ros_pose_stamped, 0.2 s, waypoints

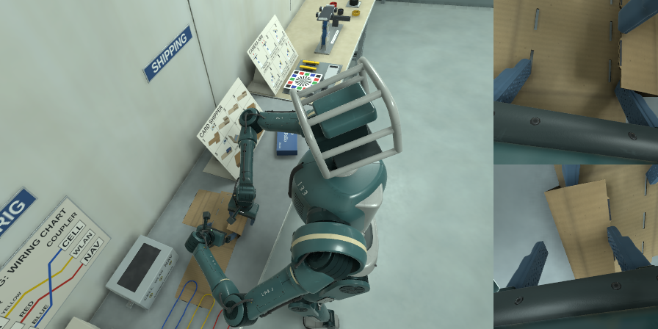R 362 -41 64, 20 -4 -98, 96 -18 21, 78. L 448 -4 17, -18 -63 -75, -96 27 1, 110. Base. Camera 107 542 1168, 20 -60 -77, -98 -16 -12
right_pose: {position: {x: 0.3622, y: -0.0407, z: 0.0637}, orientation: {x: 0.765, y: 0.636, z: 0.068, w: 0.079}}
right_gripper: {position: 0.0783}
left_pose: {position: {x: 0.4483, y: -0.0042, z: 0.0168}, orientation: {x: 0.568, y: -0.744, z: 0.211, w: 0.281}}
left_gripper: {position: 0.1100}
base: {forward: 0.0000, left: 0.0000, turn_left: 0.000}

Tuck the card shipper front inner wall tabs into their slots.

right_pose: {position: {x: 0.3312, y: -0.0353, z: 0.0798}, orientation: {x: 0.767, y: 0.638, z: 0.046, w: 0.057}}
right_gripper: {position: 0.0683}
left_pose: {position: {x: 0.4487, y: -0.0031, z: 0.0052}, orientation: {x: 0.577, y: -0.741, z: 0.209, w: 0.273}}
base: {forward: 0.0001, left: 0.0001, turn_left: 0.000}
